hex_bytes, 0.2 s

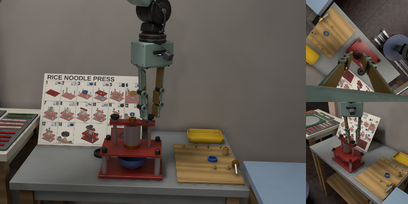R 4 420 1252, 0 100 0, -80 0 -60, 38. Camera 1406, 1 30 96, 100 -3 0

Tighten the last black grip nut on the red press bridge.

8008008008007FF413C91
